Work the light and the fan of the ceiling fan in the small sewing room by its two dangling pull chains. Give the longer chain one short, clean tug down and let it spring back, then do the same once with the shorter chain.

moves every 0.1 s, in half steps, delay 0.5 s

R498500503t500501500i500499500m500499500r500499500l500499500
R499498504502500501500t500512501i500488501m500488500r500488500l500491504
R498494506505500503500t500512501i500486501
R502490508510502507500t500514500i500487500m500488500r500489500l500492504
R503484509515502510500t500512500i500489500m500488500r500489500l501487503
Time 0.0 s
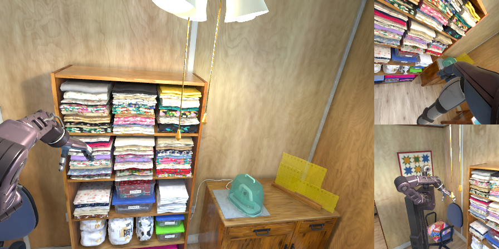C521 R413612419500600500555500583081t513490603i518589604m503590605r489590602l476588586e421560335

R506478512520502514500t500513500i500489500m500488500r500488500l501490502
R508472513525504517500t500506500i500495500m500490500r500489500
R512468511528504519500t500505500i500495500r500495500l500496500
R516466509530504520500t500504500m500499500r500497500l500496500
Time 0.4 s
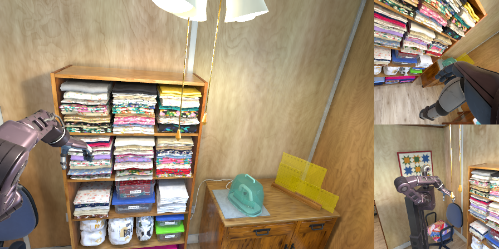C521 R413611420497600504556498583061t513503604i518575605m503577605r490578602l476579590e422562334

R521466505531504522500t501519496i500489498m500496498
R523466501530504523500t501508499i500495499m500497499
R527468499529504522500t500496500i500502500m500499500
R531468494530504520500t499490502i500506501
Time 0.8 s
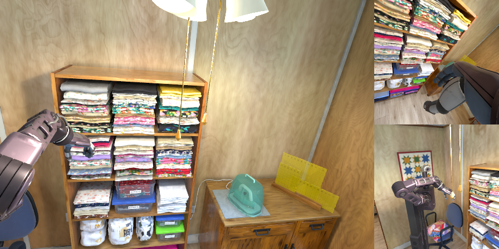C521 R416604423484596524558490580038t513514604i518564605m503564605r490565602l477567592e427570329

R532470493530504520500m500501501
R533474491526504518500
R530476492523504516500m500501500e580642582
R534474489526504518500
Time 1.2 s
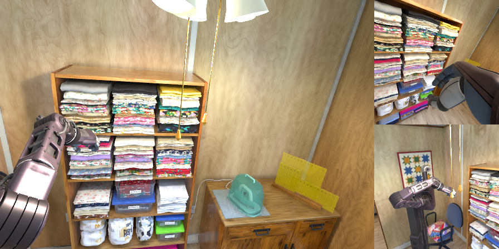C521 R420598423471586543563483576025t513523603i518559605m503562604r490564602l477565592e436585325

R542476488530504520500e538622579
R549480482529504522500e502584528
R548480472530504520500e492572512
R549480468531504522500e489570509
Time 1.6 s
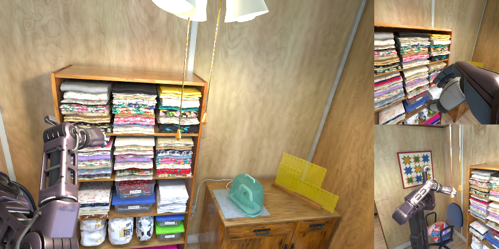C521 R427591421461570560567477570035t512516605i518563605m503563605r490564602l477565592e449611332

R551482472530506520500e484560501
R554486474529506522500e481552496
R554488474529504522500e480550491
R555490472531504522500e476548486
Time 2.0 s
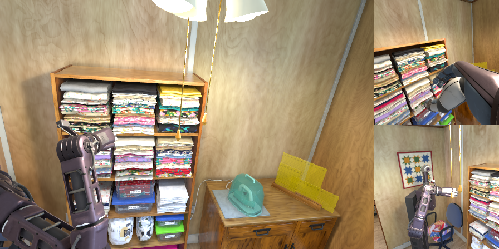C521 R437585417453548574573474563035t512515605i518563605m503564605r490564602l477565592e453632344

R554490471531504522500e476542489
R555494470531504522500e480542501
R555496472530504520500e486542517
R555498472530504520500e489540524
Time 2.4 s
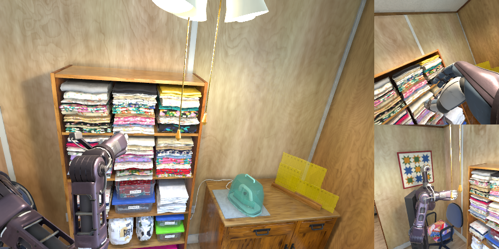C521 R449582411450523584579473555035t512515605i518563605m503564605r490564602l477565592e450644343

R554498474531504522500
R553498473530504523500
R553500473530504523500
R551500475531504522500
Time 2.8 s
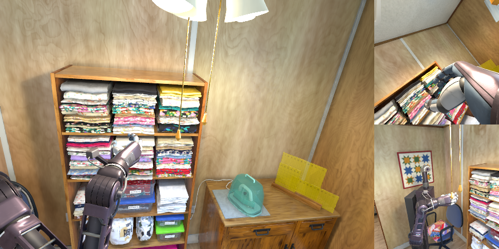C521 R461579404451495587585474546035t512515605i518563605m503564605r490564602l477565592e445653343

R550500476530506520500
R549500478529506522500
R546498478531504522500
R545496480531504522500
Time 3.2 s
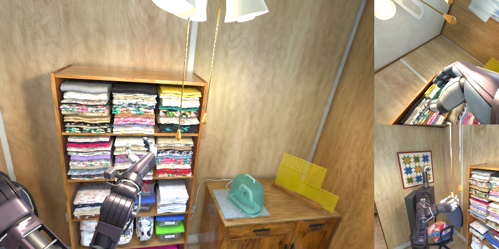C521 R474578398456468584590479539035t512515605i518563605m503564605r490564602l477565592e443660349

R542496481531504522500
R541494482529504522500
R537492484527504521500
R530492489525504517500
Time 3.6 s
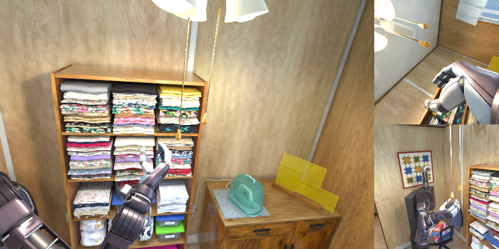C521 R485578392466443575594486532035t512515605i518563605m503564605r490564602l477565592e442664354

R522492493520502514500
R515492496513502509500
R509494497508502506500
hold
